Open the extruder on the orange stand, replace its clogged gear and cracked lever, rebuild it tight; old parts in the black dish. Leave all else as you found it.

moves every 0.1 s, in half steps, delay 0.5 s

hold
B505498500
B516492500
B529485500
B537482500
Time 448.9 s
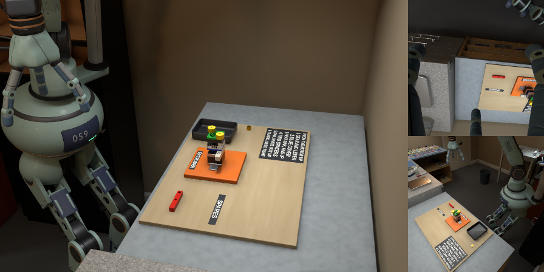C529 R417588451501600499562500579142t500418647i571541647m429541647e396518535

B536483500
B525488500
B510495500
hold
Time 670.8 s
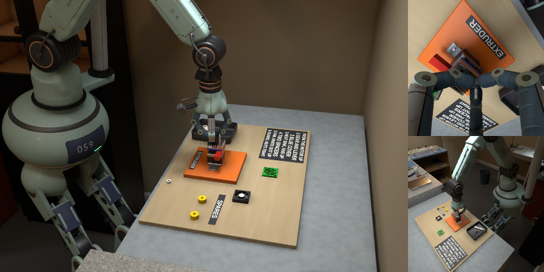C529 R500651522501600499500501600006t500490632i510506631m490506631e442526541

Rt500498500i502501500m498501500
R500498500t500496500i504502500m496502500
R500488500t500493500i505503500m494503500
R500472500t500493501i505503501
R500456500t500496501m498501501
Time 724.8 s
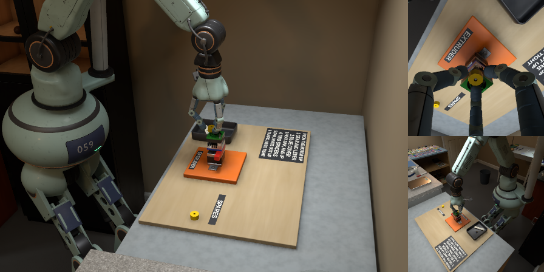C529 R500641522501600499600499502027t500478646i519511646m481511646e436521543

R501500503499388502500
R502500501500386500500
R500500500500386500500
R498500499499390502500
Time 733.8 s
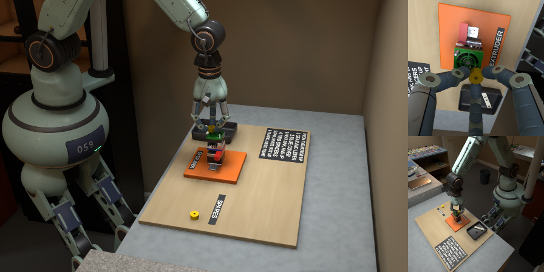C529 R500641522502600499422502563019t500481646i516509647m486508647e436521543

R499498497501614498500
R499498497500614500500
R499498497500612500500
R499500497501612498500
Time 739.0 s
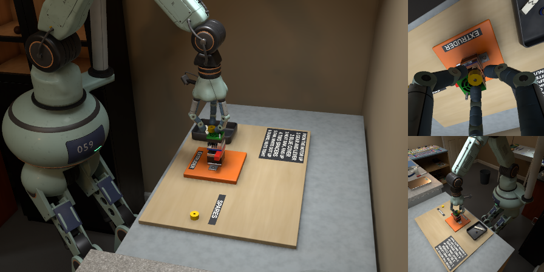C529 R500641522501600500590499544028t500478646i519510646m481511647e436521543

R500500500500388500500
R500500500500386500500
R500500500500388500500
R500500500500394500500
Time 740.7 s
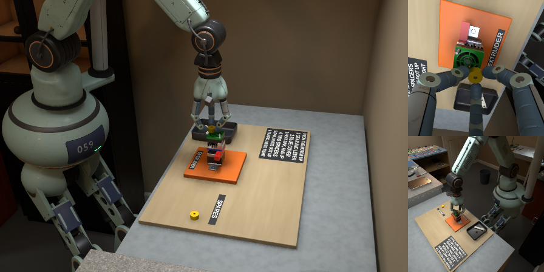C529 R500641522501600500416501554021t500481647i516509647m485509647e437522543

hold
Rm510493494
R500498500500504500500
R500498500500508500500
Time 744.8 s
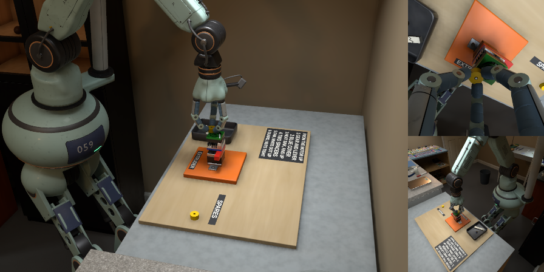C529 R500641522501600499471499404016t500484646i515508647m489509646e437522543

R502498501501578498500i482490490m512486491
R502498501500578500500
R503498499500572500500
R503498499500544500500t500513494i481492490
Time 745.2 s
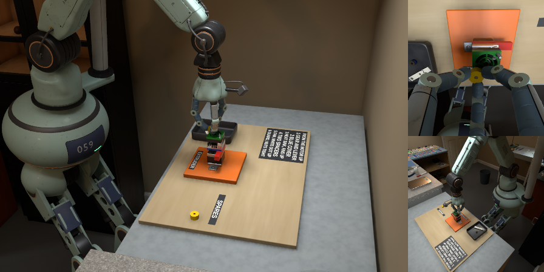C529 R500641522501600499423500436016t500483646i515508647m490509646e437522543

R503498499500516500500
hold
R500500500500498500500i480492489m511485491
hold
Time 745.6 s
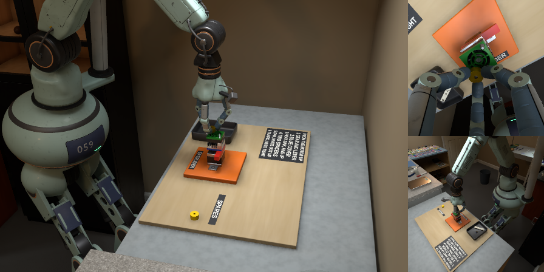C529 R500641522501600500401501489016t500483647i516507647m490509646e437522543

hold
hold
hold
Ri480493490m510484491
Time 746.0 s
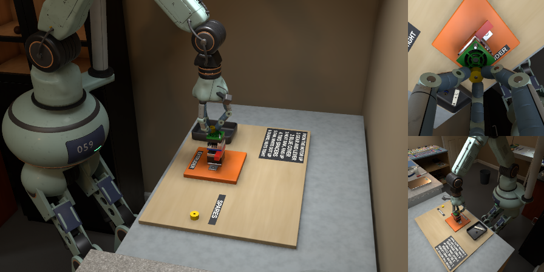C529 R500641522501600500400501502016t500483647i516507647m490509646e437522543

hold
hold
hold
hold
Rt500508497i488495494m507492495
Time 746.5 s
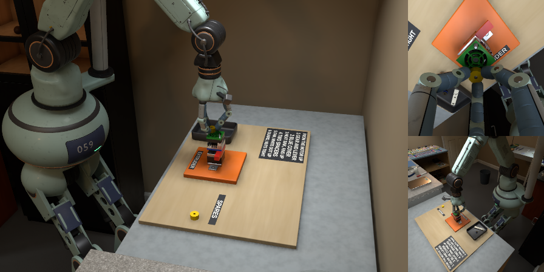C529 R500641522501600500400501501016t500483647i515508647m490508646e437522543

R500498500t500501499i498499499m501498499
Rt500498500i501501500m498501500
Rt500496500i503502500m497501500
Rt500494500i505504500m492504500
Rt500494500m491503500
Rt500498500
Ri501501500m497500501
Rm499500500
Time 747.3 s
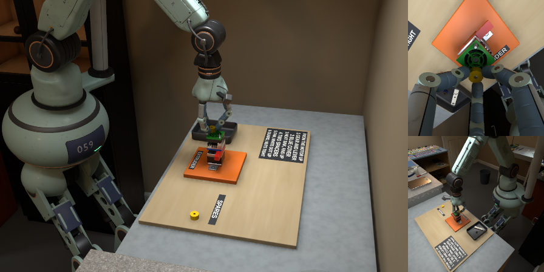C529 R500641522501600500400501501019t500481647i517508647m489509646e437521543

hold
R500494500
R500482500
R499474497500492500500
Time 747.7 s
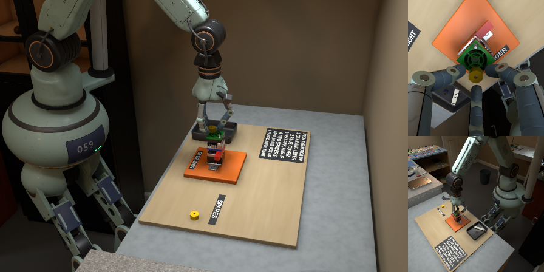C529 R500641522501600500400501501032t500475647i521512647m480512646e437521543

R499472490500472500500
R498474480500450500500
R494480465500428500500
R491488454500412500500
R491496447500404500500
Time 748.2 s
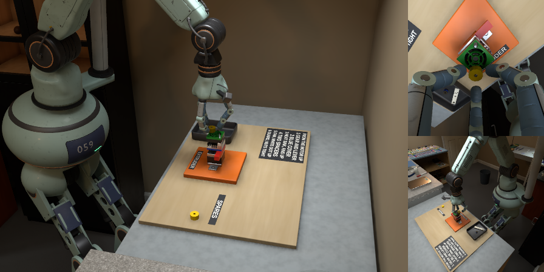C529 R500639522501600500400501501032t500476647i521512647m479512646e436521543

R490502444500404500500
R490506444500402500500
R491510447500400500500
R491512447500400500500
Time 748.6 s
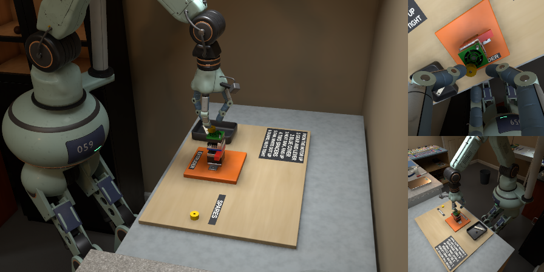C529 R499634518501600500406501466032t500476647i521512647m479512646e433519542

R490512449500402500500
R492514450500402500500
R492516450498400499500
R492518450498398499500
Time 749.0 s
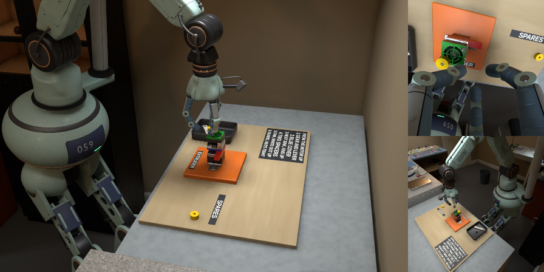C529 R497634506501600500453501412032t500476647i521512647m479512646e433521538

R491518451500402500500
R492522452499402502500
R492524450498400499500
R491524451498400499500
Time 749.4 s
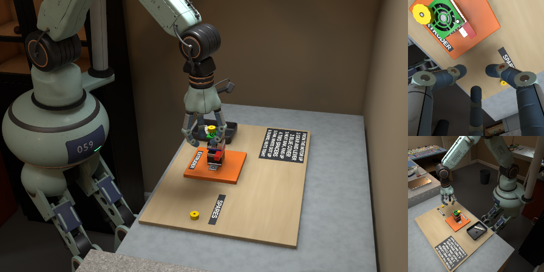C529 R495636494501600501525500403032t500476647i521512647m479512646e434524532

R492526452500402500500
R492530452500402500500
R492536452498400499500
R491540454498402499500
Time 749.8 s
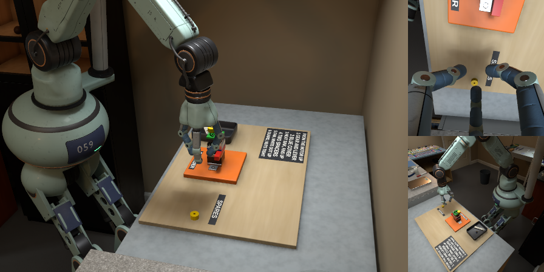C529 R493641483501600500585500448032t500476647i521512647m479512646e436528526

R492544457498404499500
R494546465498414499500
R496544476500430500500
R497536486500450500500
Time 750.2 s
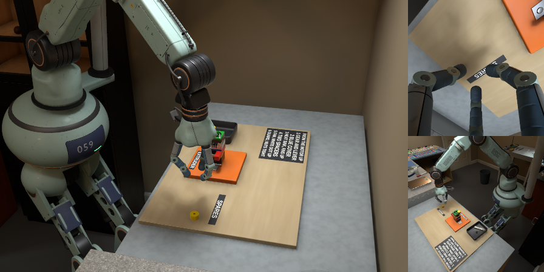C529 R491647472501600501598499520032t500476647i521512647m479512646e437534520

R499524494498470499500
R501512498498486499500
hold
hold
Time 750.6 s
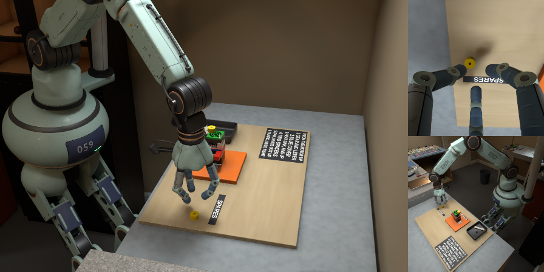C529 R489656463501600500561499579032t500476647i521512647m479512646e440541513

R499508502
R499516502499502502500
R500518500
R500516500
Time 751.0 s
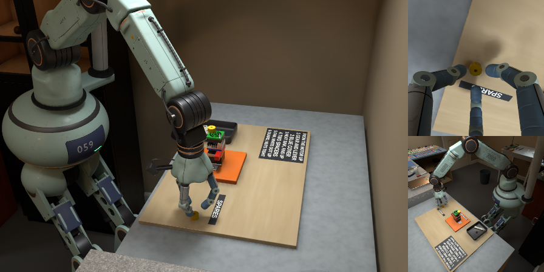C529 R489662461501600500539499592032t500476647i521512647m479512646e441545510

R500514500
R500514500
R500508500
hold
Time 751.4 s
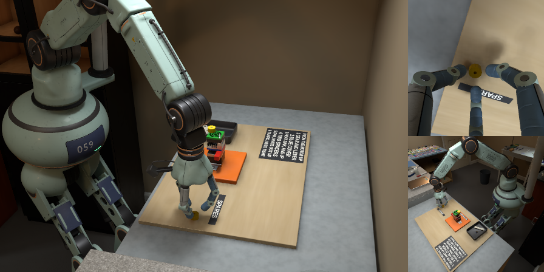C529 R489664461501600500539500592032t500476647i521512647m479512646e441546510

hold
Rt500506500i495497500m504498501
hold
Rt500506500i495497500m504497500
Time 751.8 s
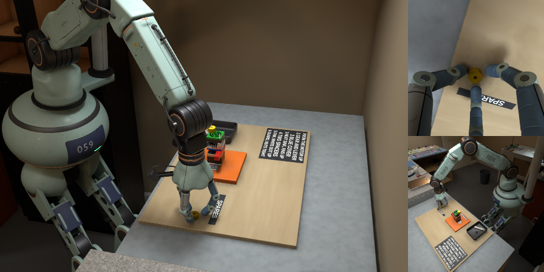C529 R489667461500600500539500592032t500476647i521512647m479512646e442548509

Rt500506499i494497499m505497499
Rt500506500i494497500m505497500
Rt500501500i499499500m501499500
R500502500t500504498i494496497m506496497
Rt500508495i489493493m512493493
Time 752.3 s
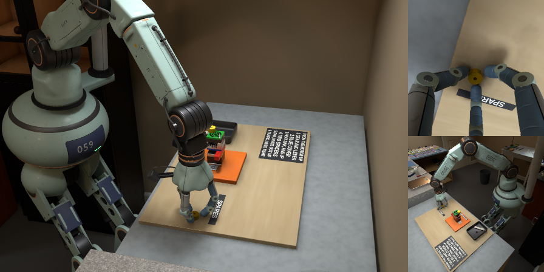C529 R489667461501600500539500592025t500480647i518510647m482511647e442548509

R500500500t500511494i486492491m514492491
R500492500m514493492
R500484500m513493493
R500476500i487493493
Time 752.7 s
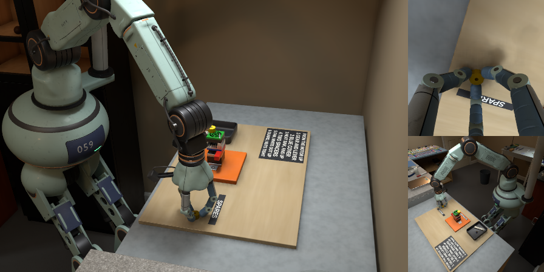C529 R489667461501600500539500592018t500484648i515509648m484509648e442548509

R500472500
R500482500
hold
hold
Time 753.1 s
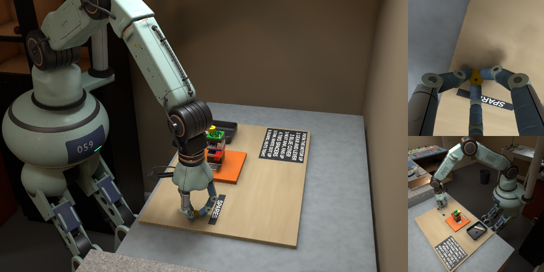C529 R489667461501600500539500592016t500485646i514508646m485508646e442548509

R502486501500494500500
R503470507500488500500
R506456520500478500500
R510446532500468500500
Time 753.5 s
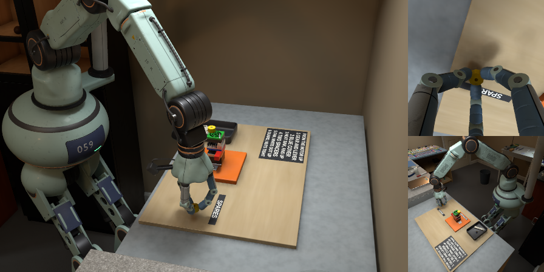C529 R489662461501600499539500592016t500485646i514508646m485508646e441545511

R516442550500458500500
R522442566500450500500
R525446577500444500500
R528450584502438501500
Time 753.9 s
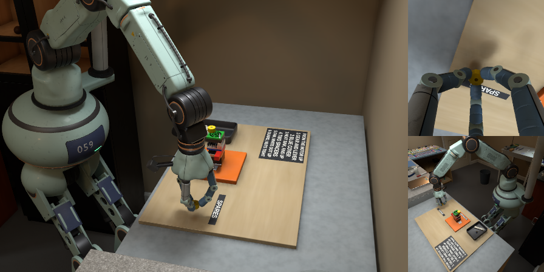C529 R489659462501600499535500594016t500485646i514508646m485508646e440543512

R528458584502438501500
R529464585500440500500
R529470589500440500500
R529478589502442501500
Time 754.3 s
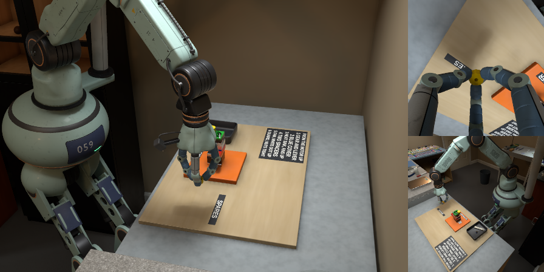C529 R492647473501600499504501600016t500485646i514508646m485508646e438534520

R526488578502450501500
R521498563500458500500
R514510542500470500500
R507516523502480501500
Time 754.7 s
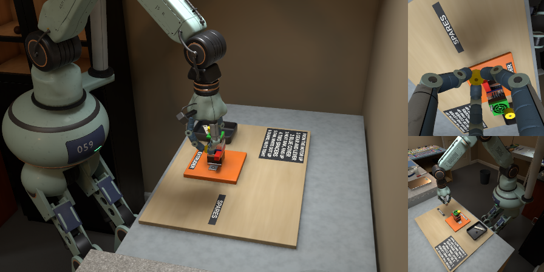C529 R499637492501600499458501591016t500485646i514508646m485508646e437526531

R504512509
R502504501501498498500
hold
hold
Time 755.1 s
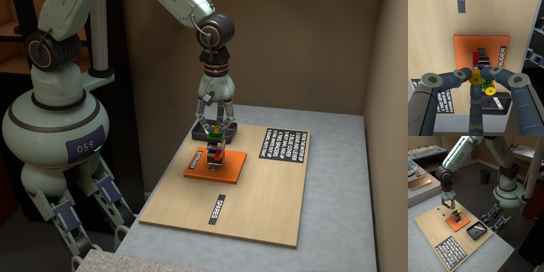C529 R504634509501600499426501567016t500485646i514508646m485508646e437523539

R500502500
R500506500
R498510499500502500500
R499508497
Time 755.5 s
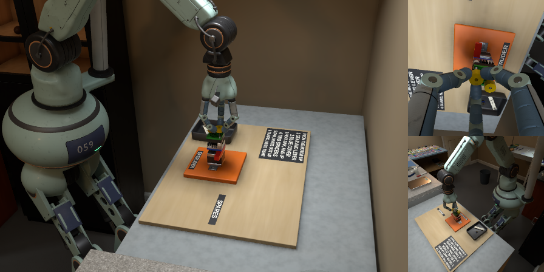C529 R506636512501600499420501560016t500485646i514508646m485508646e439524539

R501506498
R500506500
R500506500
R500504500
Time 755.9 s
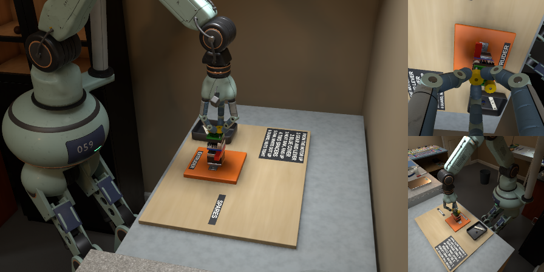C529 R506637512501600499420501560016t500485646i514508646m485508646e439524539

R500504500
hold
hold
hold
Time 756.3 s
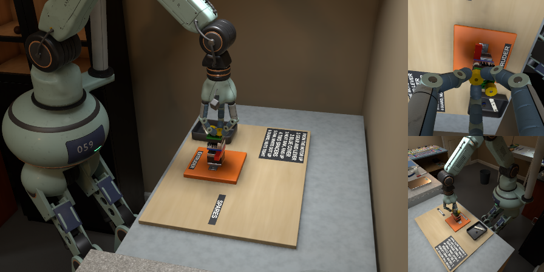C529 R505638512501600499421501561016t500485646i514508646m485508646e439525539

R500502500
R500508500
R500508500501498503500
hold
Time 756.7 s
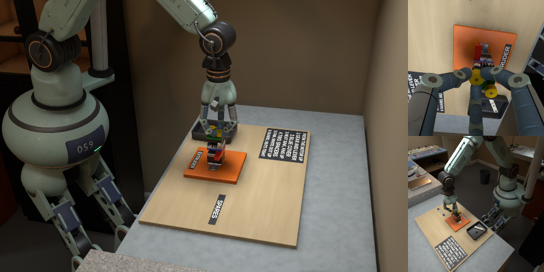C529 R505639512501600499421501561016t500485646i514508646m485508646e440525539

R500500500500500500500
hold
hold
R500500500500504500500
R500500500500508500500
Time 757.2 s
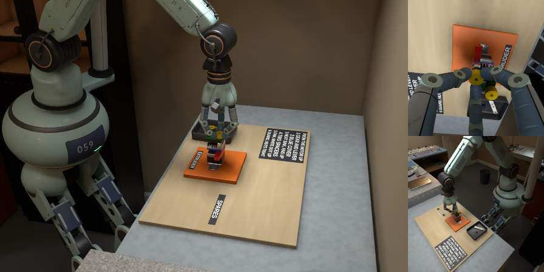C529 R506640512500600500420500560016t500485646i514508646m485508646e440526538

R498500499500518500500
R498500499500532500500m512492493
R498500499500564500500
R497500501500596500500
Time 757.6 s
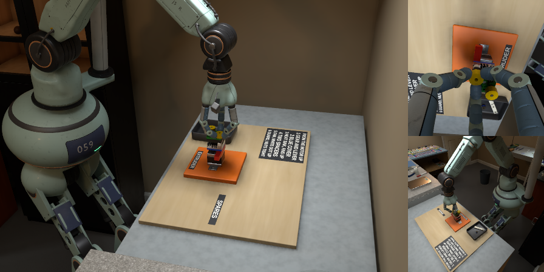C529 R506640512500600500421501561016t500485646i514508646m485508646e441526538

R497500501500610500500
R497500501500612500500
R497500501500612500500
R497500501499614502500
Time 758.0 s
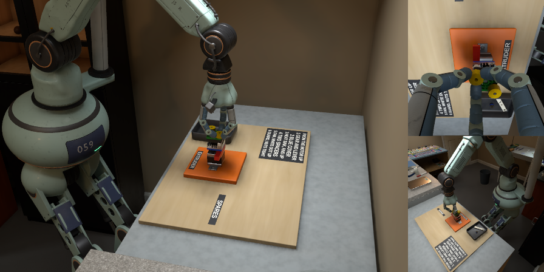C529 R506640512500600500435501576016t500485646i514508646m485508646e440526538

R499500502499614502500
R499500502498612499500
R497500501498612499500
R499500502500612500500
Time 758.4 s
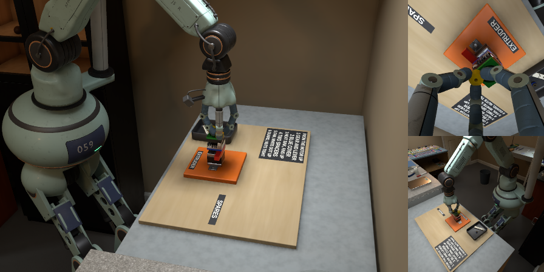C529 R505640512501600500511500599016t500485646i513508646m485508646e440526538

R500500500500612500500
R500500500500616500500
R499500502500614500500
R499500502498610499500
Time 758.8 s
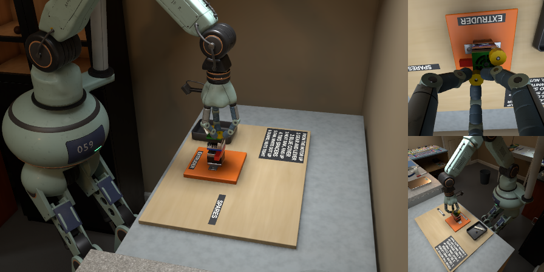C529 R505640512501600499583500556016t500485646i513508646m485509646e440526538

R500500500498612499500
R500500500500612500500
R500500500500612500500
R500500500498612499500
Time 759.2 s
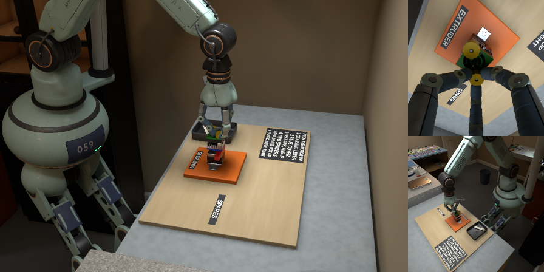C529 R505640512500600500596500473016t500485646i514508646m485509646e440526538

R500500500498612499500
R500500500500614500500
R498500499500612500500
R498500499498612499500
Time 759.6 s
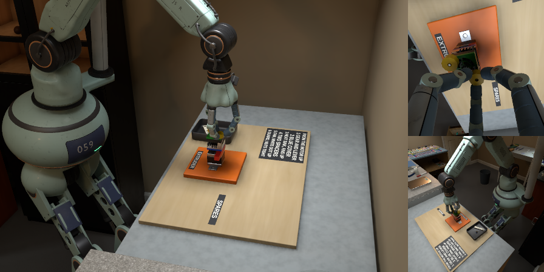C529 R505640513500600499553500415016t500485646i514508646m485509646e441526538

R498500499498612499500
R500500500498614499500
R498502499500614500500
R498500499500606500500
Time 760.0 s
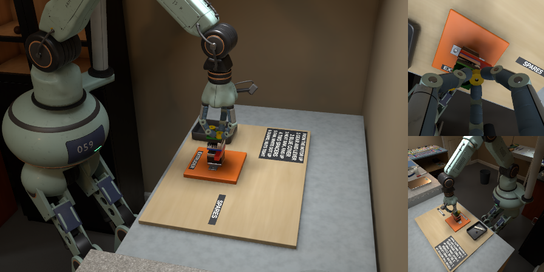C529 R506641512500600500460500408016t500485646i514508646m485509646e441526538

R500500500500564500500
hold
R500500500500504500500
hold
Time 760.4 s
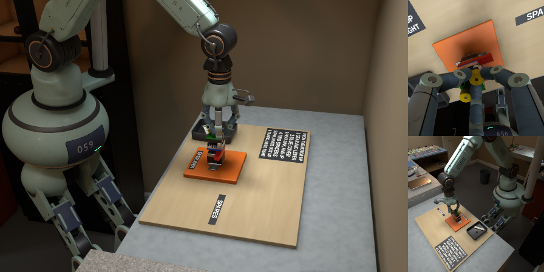C529 R506641512500600499405500470016t500485646i514507646m486508646e441526538

hold
R500500500500496500500t500508496i490495495m509494495
R500500500500490500500t500503499i497498499m503498499
R500500500500482500500t500499500i501500500m499501500
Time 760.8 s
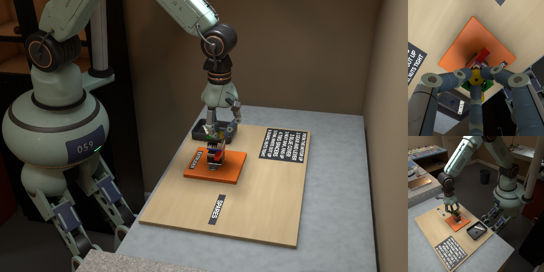C529 R506641512500600500400500509016t500485646i514507646m485508646e441526538

R499500502500468500500t500497500i503501500m498502500
R499500502500436500500t500497500i503501500m498502500
R500500500500404500500
R500500500500390500500m499500500
